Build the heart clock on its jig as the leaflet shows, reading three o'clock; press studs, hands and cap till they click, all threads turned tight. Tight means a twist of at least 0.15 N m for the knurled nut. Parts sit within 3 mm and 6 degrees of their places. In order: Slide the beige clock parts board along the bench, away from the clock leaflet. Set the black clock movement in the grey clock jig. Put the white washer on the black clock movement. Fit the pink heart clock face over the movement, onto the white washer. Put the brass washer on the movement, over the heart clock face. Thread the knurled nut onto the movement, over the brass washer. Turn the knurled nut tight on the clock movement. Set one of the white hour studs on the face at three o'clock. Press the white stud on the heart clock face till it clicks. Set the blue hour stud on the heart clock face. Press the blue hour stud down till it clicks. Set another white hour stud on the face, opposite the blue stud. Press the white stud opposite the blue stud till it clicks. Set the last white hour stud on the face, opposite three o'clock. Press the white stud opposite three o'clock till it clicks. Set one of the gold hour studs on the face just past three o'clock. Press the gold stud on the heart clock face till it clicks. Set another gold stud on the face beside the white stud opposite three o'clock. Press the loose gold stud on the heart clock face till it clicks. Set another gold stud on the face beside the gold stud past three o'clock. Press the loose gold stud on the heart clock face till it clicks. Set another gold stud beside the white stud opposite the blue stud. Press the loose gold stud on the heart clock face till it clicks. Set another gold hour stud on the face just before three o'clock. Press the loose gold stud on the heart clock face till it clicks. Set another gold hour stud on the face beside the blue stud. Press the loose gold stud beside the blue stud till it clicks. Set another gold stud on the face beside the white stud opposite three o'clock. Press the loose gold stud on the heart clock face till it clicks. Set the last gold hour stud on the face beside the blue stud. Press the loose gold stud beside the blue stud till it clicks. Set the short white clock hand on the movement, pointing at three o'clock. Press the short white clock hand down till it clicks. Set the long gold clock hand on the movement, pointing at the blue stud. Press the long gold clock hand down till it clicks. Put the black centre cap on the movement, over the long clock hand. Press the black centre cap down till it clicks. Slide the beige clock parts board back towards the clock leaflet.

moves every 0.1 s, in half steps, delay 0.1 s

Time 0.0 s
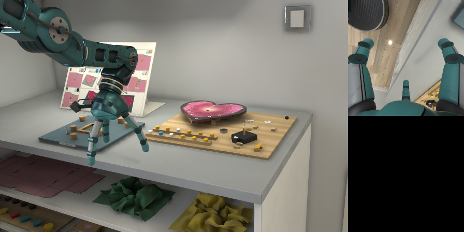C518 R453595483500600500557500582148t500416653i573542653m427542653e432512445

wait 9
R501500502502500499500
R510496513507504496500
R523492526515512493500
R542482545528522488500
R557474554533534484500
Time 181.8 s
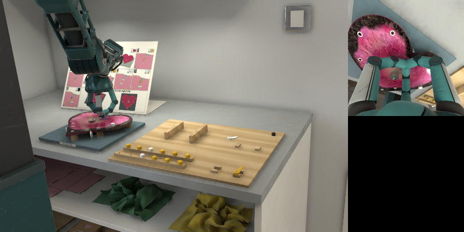C518 R429599568500600499589500454000t500494635i506503635m494504635e440534495

R500506496500500500500
Ri471483464m528484465
hold
R501504497
R500494496t500515485i478487476m521488476
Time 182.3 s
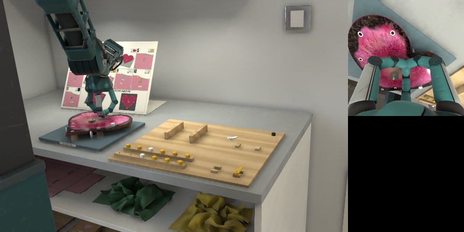C518 R429599568500600500589500454000t500494635i506503635m494504635e440535494

R504480491t500500496i495497493m505497493
R520474464500502500500t500488501i509505500m492505500
R537476430500504500500t500487502i511506501m490506501
R550482406500506500500
R557484394500506500500t500496501
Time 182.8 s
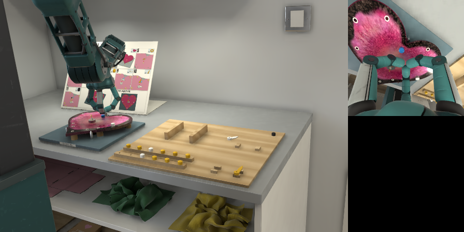C518 R433594560500600500588500453010t500485636i511506634m489506635e441540486

R559490390497508499500i502501501
R559494390497508499500
R559496390497510499500
R559498388499512498500
R558500389500512500500
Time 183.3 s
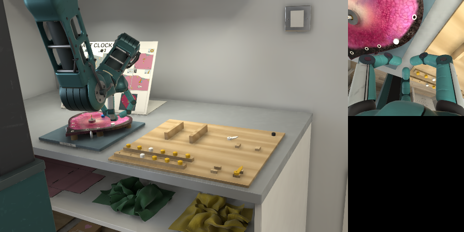C518 R448591530500600500584500446021t500481637i516509636m484509636e443550460

R558504389498514501500
R559512390497516499500
R557522394499516498500
R551540404499516498500
R541552422497516499500
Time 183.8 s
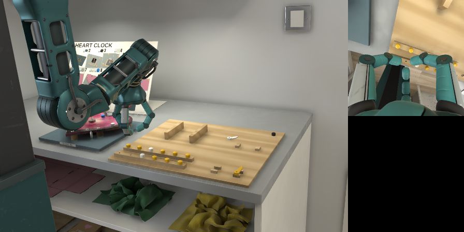C518 R463592503499600501577501436021t500481637i516509636m484509636e435552441

R524552455497510499500
R508544483
R502530496
R502518499
R500508500
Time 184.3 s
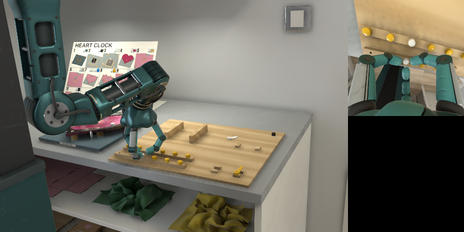C518 R470604489499600500571501429021t500481637i516509636m484509636e430552437

R500504500
hold
hold
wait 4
Rt500506500i496498500m504498500
R499502503
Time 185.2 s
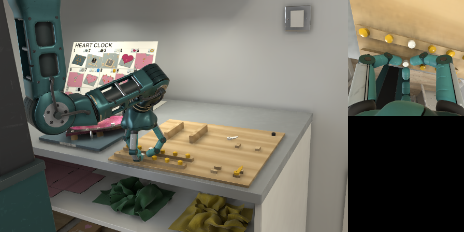C518 R470606489500600500571500429021t500481637i516509636m484509636e430552437

Rt500505500i496497500m504498500
R500500500t500504500i496497500m504498500
Rt500504500i496497500m504498500
Rt500500499i499499499m501499499
Rt500501498i497498497m503498497
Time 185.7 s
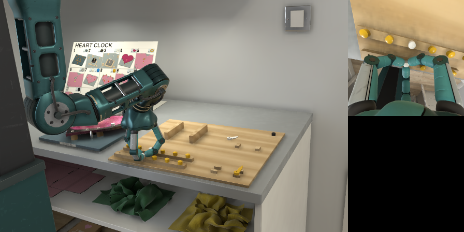C518 R470606490500600500571500429010t500488637i512507637m488507637e430552437

hold
R500498500
R500490500
R498480501
R489464509
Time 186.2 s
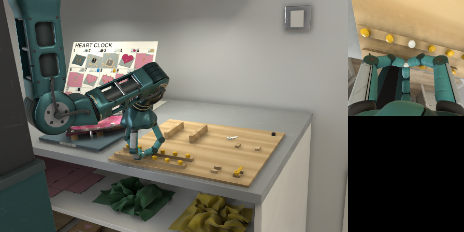C518 R470605490500600500571500429010t500487636i511507636m488507636e430552437

R473452521500498500500
R445452541500494500500
R419460562500490500500
R403472572500490500500
R399482577501492502500
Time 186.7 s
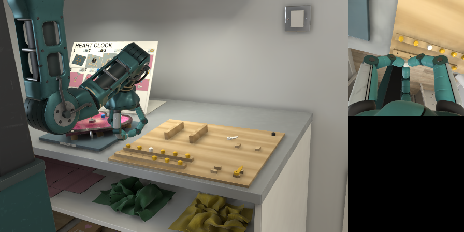C518 R456593500500600499574499433010t500487636i511507636m488507636e432552436

R399492580501492502500
R396498579501492502500
R396502579501492502500
R398504578501494502500
R401508576503494501500
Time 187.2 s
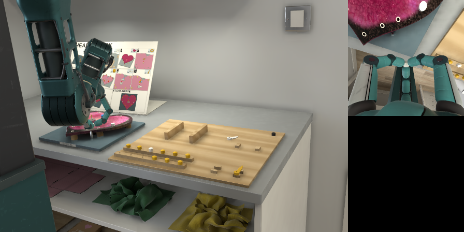C518 R431592519501600499579499439010t500487636i511507636m488507636e437552446

R411512569
R432514554501498502500
R457516534501498502500
R482516516
R496514505
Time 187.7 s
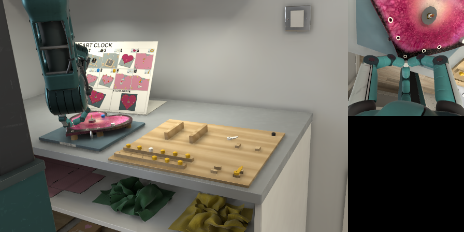C518 R409596536501600499581499441010t500487636i511507636m489507636e433550461

R502508499
R502506499
hold
hold
hold
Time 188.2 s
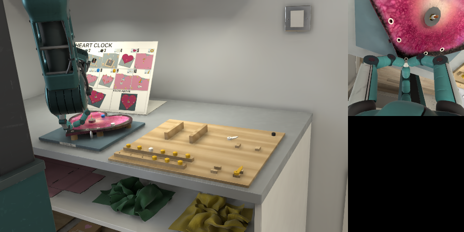C518 R409597536500600500581500441010t500487636i511507636m489507636e433550461

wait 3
R500502500
R501504502
R501510502
R501514502
R502510499
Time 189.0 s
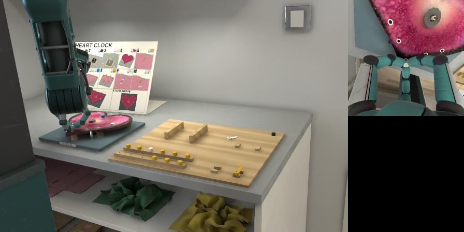C518 R409598536500600500581500441010t500487636i511507636m489507636e433550461

hold
hold
R500502500i499498499m501498499
Rt500501500i499499500m500499500
Rt500499500i501500500m499500500
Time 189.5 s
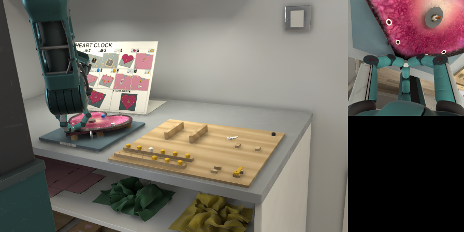C518 R409600536500600500581500441010t500487636i511507636m488507636e433550461

R500498500t500498500i501501500m499501500
Rt500498500i502501500m498501500
R500496500t500497500i502501500m498501500
R500488500t500496500i504502500m497502500
R500480500
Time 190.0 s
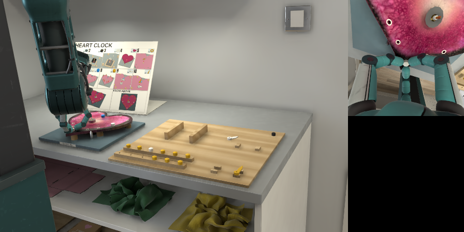C518 R409600536500600500581500441014t500485636i513508637m486508636e433550461

R500486500m498501500
Rt500499500
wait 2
Rt500505500i496497500m504498500
hold
R499502498t500505500i496497500m504498500
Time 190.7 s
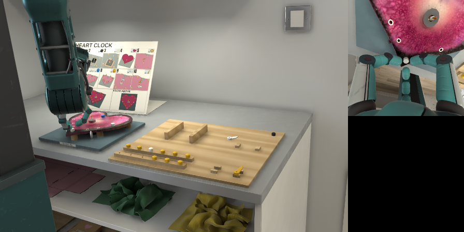C518 R409597536500600500581500441021t500481636i516509637m484509636e433550461

Rt500504500i495497500m504498500
R500504500t500504500m504498500
R500504500t500504500i495497500m504498500
R502510499t500504500i495497500m504497500
R502518496498500501500t500504500i495497500m504497500
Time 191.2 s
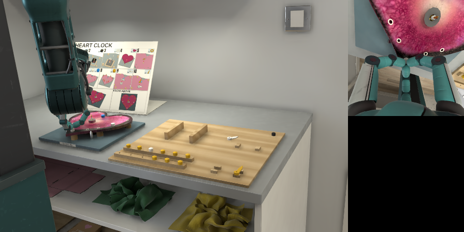C518 R409598536500600500581500441005t500490636i509505637m490505637e433550461

R501526494497500499500t500499500i499500500m501500500
R503536493494500499500t500502498i496498497m505497497
R503538493
R503532493
R502518496496500498500m504498499
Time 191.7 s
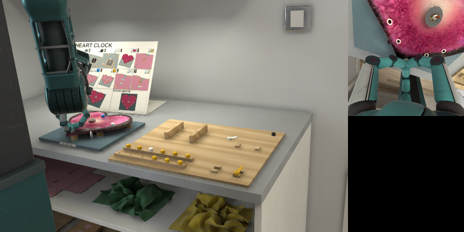C518 R409599536500600500581500441001t500492633i507504634m492505634e433550462

R502506499499500498500
R500504500
hold
hold
R502492499t500501500i498499499m503498499
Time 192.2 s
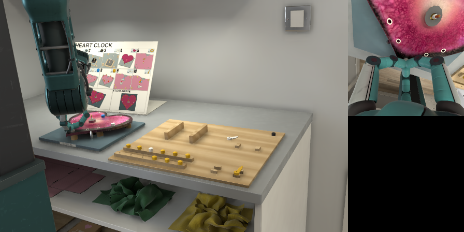C518 R409599536500600500581500441000t500492634i506504634m492505635e433550461

R507478496t500496501i503502501m498501500
R536474482500504500500t500491502i508505502m493504501
R567476463500508500500t500490501i509505501m492505501
R590482448500510500500t500493501i507504501
R605488442500512500500
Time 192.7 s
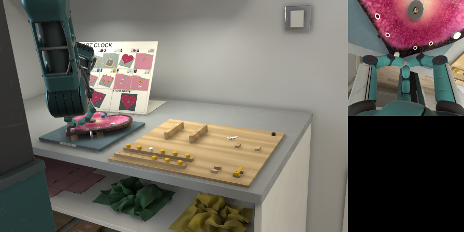C518 R417594532500600500579500439013t500484636i512507636m487507636e435551457

R609492441500514500500
R608496442499516498500
R608502442499516498500
R608508442499518498500
R609514441499520498500
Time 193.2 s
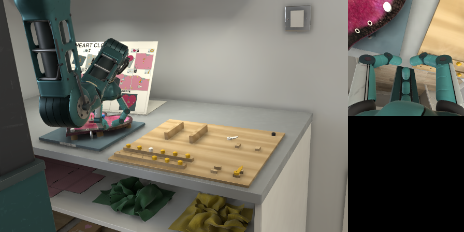C518 R443592517499600500571501430021t500481637i516509636m484509637e437552443

R608520442499520498500
R598532449499518498500
R581544456499514498500
R550544474499508498500
R521538492
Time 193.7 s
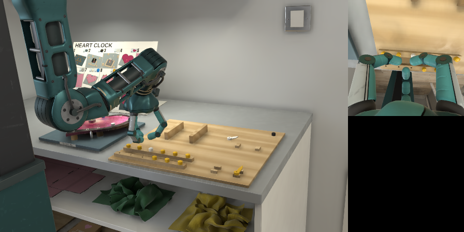C518 R473599501499600501557501418021t500481637i516509636m484509637e436552441

R506528499
R502518499499502498500
R500510500
hold
hold
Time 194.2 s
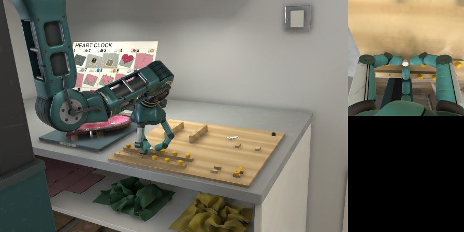C518 R476606499500600500555500417021t500481637i516509636m484509637e436552441

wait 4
R498502501t500506500i496497500m504497500
hold
Rt500505500i496497500m504497500
R500502500t500504500i496497500m505497500
Rt500500499i499500500m501500500
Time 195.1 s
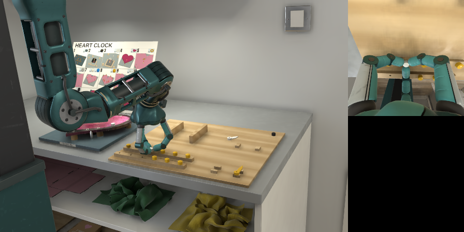C518 R475606499500600500555500417012t500486637i512507637m488507637e436552441

Rt500501498i497498497m503498497
Rm504498496
hold
R501498502i498499499m503498498
R501490502
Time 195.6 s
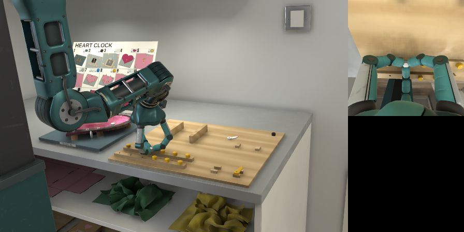C518 R475607499500600500555500417010t500487635i511506635m488507636e436552441

R499480503
R493464507500498500500
R480450517
R455446542500496500500
R430450565500492500500
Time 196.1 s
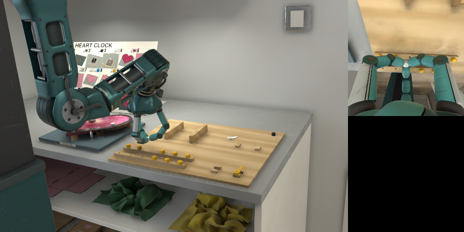C518 R473599501500600500556500417010t500487635i511507636m489507636e436552442

R415464579500490500500
R410478582498490501500
R409486585501492502500
R407492586501492502500
R407498586501492502500
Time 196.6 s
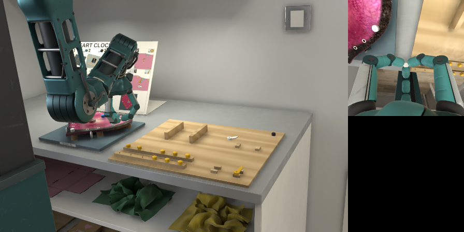C518 R449590524501600500563499423010t500487635i511507636m489507636e439552450

R409502585501494502500
R407504586501496502500
R407506586501496502500
R409508585503494501500
R409512585
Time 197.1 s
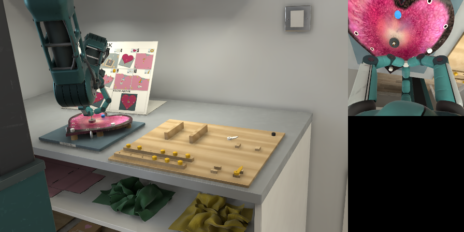C518 R423590548500600499568499426010t500487635i511507636m489507636e437548469

R413514583501496502500
R422516575
R444520554
R468520532503498501500
R490518514
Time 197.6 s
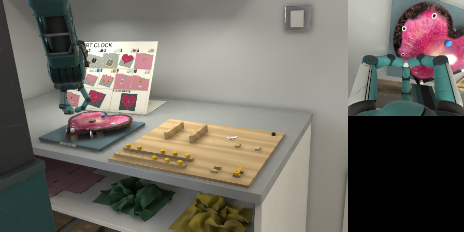C518 R403595566500600499570499428010t500487635i511507636m489507636e428538488

R500512504
R503510501
hold
R500502500
hold
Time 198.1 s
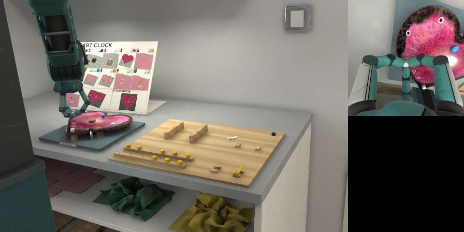C518 R402597567500600500570500429010t500487635i511507636m489507636e427537490

hold
hold
Rt500501500i498498498m503497497
hold
hold
Ri498498499m502497499
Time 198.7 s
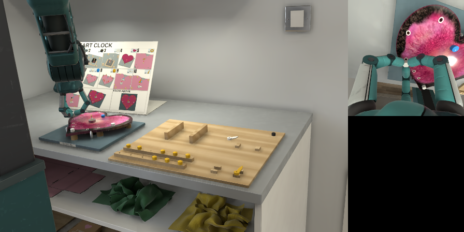C518 R402597567500600500570500429010t500487636i511507636m489506636e427537490

Ri498498499m502498498
hold
Ri498497498m502497498
Ri498497498m502497498
Rt500502499i498497498m502497498
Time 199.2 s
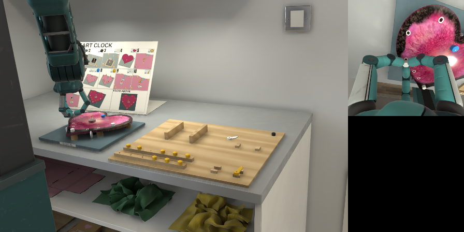C518 R402597567500600500570500429010t500486636i511507636m489506635e427537490

R500502500i498497499m502497499
R502504499i498497499m502497499
R502508499i498497498m502497498
R502510499i498497498m502497498
R500510500i498497498m502497498
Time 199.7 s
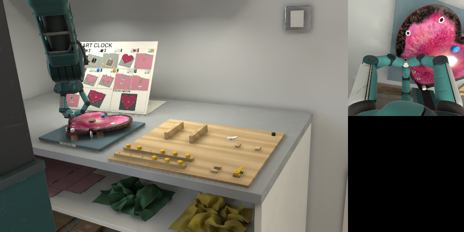C518 R402598567500600500570500429010t500487636i511506636m489507636e427537490

R500510500i498497498m502497498
Ri498497498m502497498
Ri499497499m502497498
Ri499497499m502497498
Ri499497498m502497498
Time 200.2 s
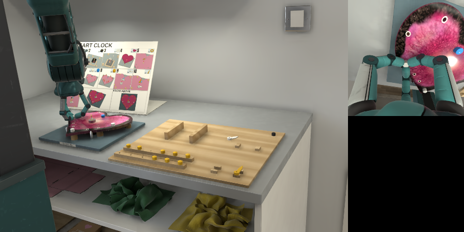C518 R402600567500600500570500429010t500487636i511506636m489506636e427537490

Ri499498499m501498499
R500502500t500501500i500499500m501499500
Rt500499500i501500500m499500500
Rt500498500m499501500
Rt500498500i502501500m498501500
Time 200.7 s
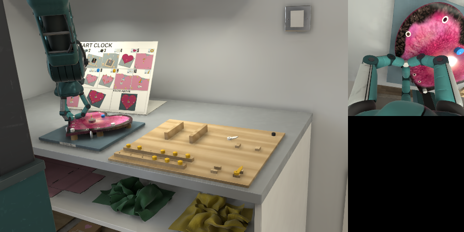C518 R402601567500600500570500429011t500486636i512507636m488507636e427537490

R500498500t500497500i502501500m498501500
R500494500t500496500i504502500m497502500
R500486500m497502500
R502480499
R502484499
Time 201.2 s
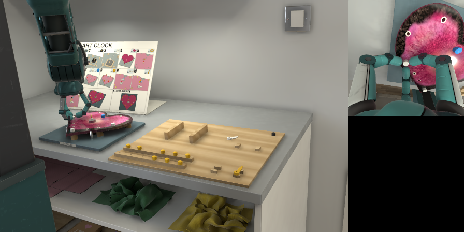C518 R402599567500600500570500429019t500482636i515509636m485509636e427537490

hold
hold
hold
R497502499t500505500i496498500m504498500
hold
R500502500t500505500i496498500m504498500
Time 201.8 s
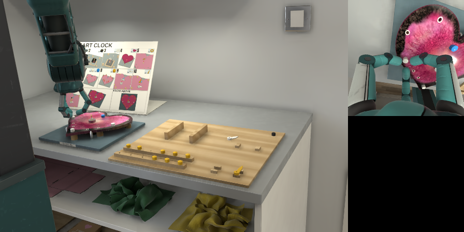C518 R402597567500600500570500429020t500482636i516509636m484509636e427537490

R500502500t500504500i496498500m504497500
R500502500t500504500i496498500m504498500
R500504500t500504500i496498500m504497500
R500510500t500504500i496498500m504497500
R501518497497500499500t500504500i496498500m504497500
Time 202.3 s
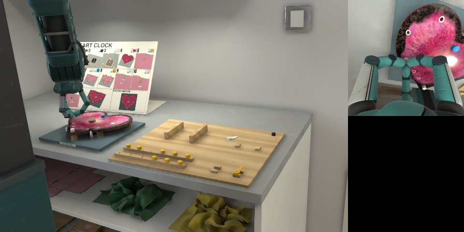C518 R402598567500600500570500429005t500490636i510506636m491505637e427537490

R501526494t500504501i500500501m501500500
R502536492494500499500t500502498i495497497m505497496
R502538492m505497497
R502534492i495497498
R502518496497500499500t500501501i497498500
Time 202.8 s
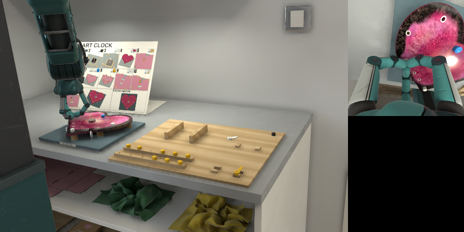C518 R402599567500600500570500429000t500493633i508505634m492505634e427536491

R502506499499500498500
R502504499
R502506499500500500500
hold
hold
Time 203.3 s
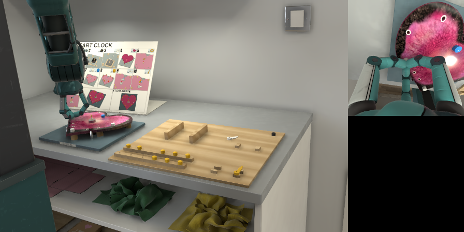C518 R402599567500600500570499429000t500493634i507504635m492504635e427537490

R502492499t500499500i498499499m503499498
R507478493t500495501i503501500m498501499
R532468468500498500500t500490502i507504501m493504501
R559468440500496500500t500490502i509505501m491505501
R577474419500496500500t500493501
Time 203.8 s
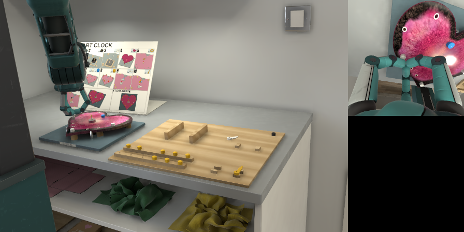C518 R405595564500600500570500429006t500488635i510506635m491505635e429540486

R588482407500494500500
R592490405497492499500
R593494407497492499500
R593498407499492498500
R592502405499490498500
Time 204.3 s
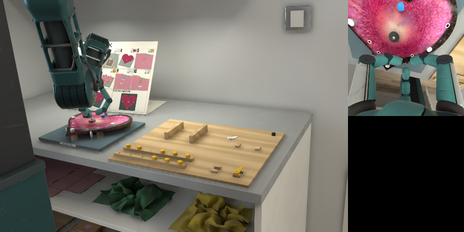C518 R428590540500600500574500433021t500481636i516509636m484509637e438549464

R592510405497488499500
R589520409498488501500
R582538416500488500500
R569554429499488498500
R544556456
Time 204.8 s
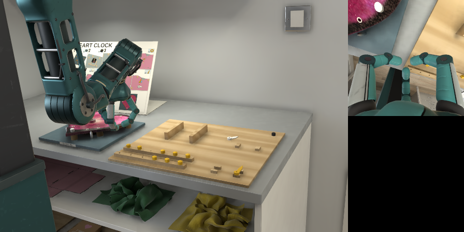C518 R450593517499600501580501440021t500481636i516510636m484509637e439552447

R517548482499496498500
R504534495
R502520499
R501510502
R500506500
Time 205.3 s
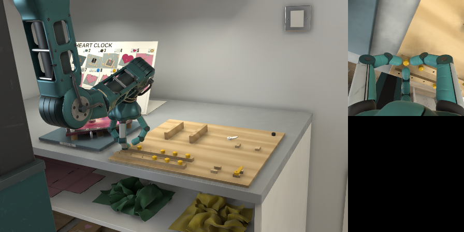C518 R458606509500600500583500444021t500481636i516510636m484509637e437552444

hold
hold
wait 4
Rt500505500i496498500m504497500
hold
Rt500505500i496498500m504497500
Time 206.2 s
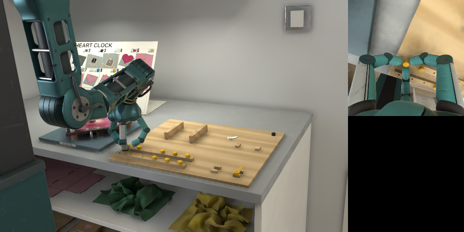C518 R458606509500600500583500444020t500482636i516509636m484509637e437552443

Rt500504500i496498500
R501500502t500504500i496498500m500500499
Rt500499499i499500499m502499498
Rt500500499i498499498m504497497
hold
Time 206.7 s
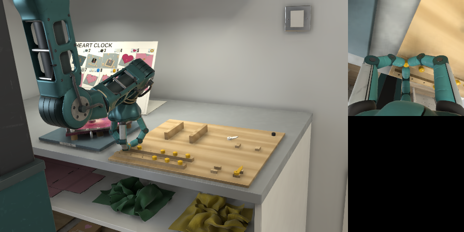C518 R458606509500600500583500444011t500488637i512507637m486508637e437552444

Rt500501499
hold
Rt500501499
Ri498499499
Rm505497497
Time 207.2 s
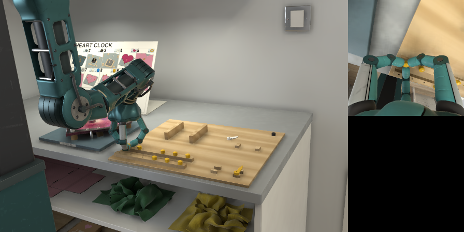C518 R458606509500600500583500444011t500487636i512507636m487508637e437552444

R501496502
R501486502m504497497
R494474506m502498499
R486462516500496500500t500501500
R469460533500492500500
